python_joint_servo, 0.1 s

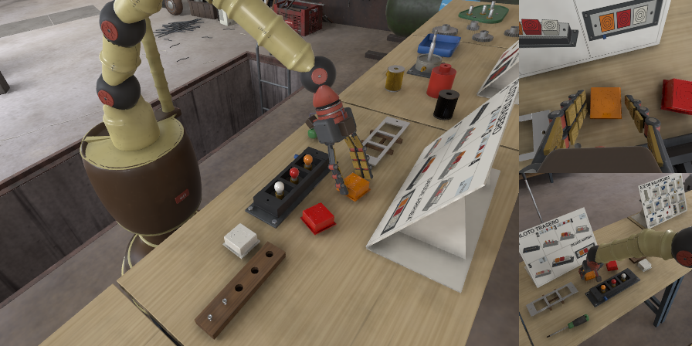R joints -17 27 14 88 -27 28 49, 759 160 39, 45 -9 -89, -19 -98 0, 71. Torso joints 73. Base. Camera 1005 -461 628, -51 56 -65, 78 62 -8
arm.servo_j([-0.294, 0.474, 0.251, 1.543, -0.472, 0.484, 0.858])
arm.gripper.move(0.071)
torso.move(0.073)
base.move(0.000, 0.000, 0.000)

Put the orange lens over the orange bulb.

arm.servo_j([-0.293, 0.475, 0.251, 1.542, -0.471, 0.484, 0.857])
arm.gripper.move(0.046)
